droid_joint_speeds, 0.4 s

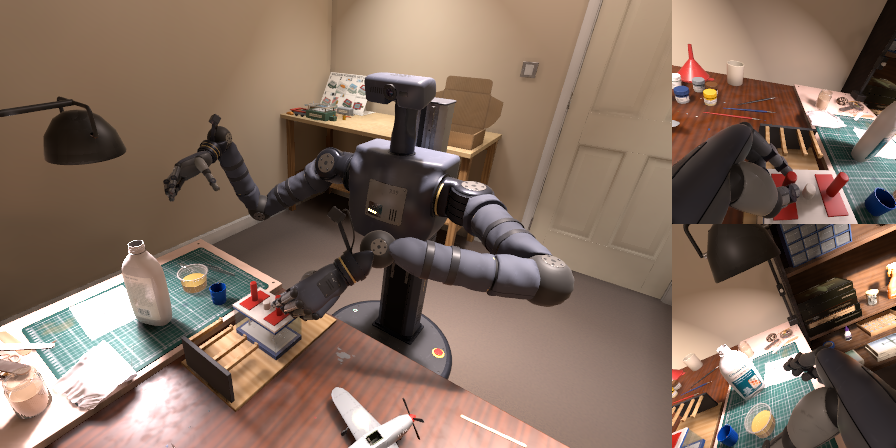R joints 26 47 31 117 73 -91 62, 491 -380 207, 41 75 -52, 88 -47 2, 96, tips 15 -10 124, 21 103 125, 4 104 125, -12 104 122, -28 103 103. L joints 88 46 -84 112 52 -46 109, 592 38 114, 15 -75 -64, -98 -19 -2, 3, tips 15 -33 125, 16 -57 127, 7 -44 64, -10 -42 58, -22 -41 52. Torso joints 459. Base. Camera 995 459 593, -72 -52 -47, -60 80 4

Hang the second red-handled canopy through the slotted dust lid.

[-0.09, -0.09, -0.50, 0.26, -0.68, 0.16, 0.36, 0.12, 0.000, 0.012, 0.001, 0.000, -0.011, 0.000, 0.000, -0.010, 0.000, 0.000, -0.011, 0.000, 0.000, -0.008, 0.003, 0.05, 0.05, 0.02, 0.02, 0.10, -0.01, -0.07, 0.89, -0.001, 0.023, 0.002, -0.004, -0.028, 0.001, 0.000, 0.000, 0.000, 0.001, -0.002, 0.003, 0.000, 0.000, 0.003, 0.000, 0.000, 0.000, 0.000]
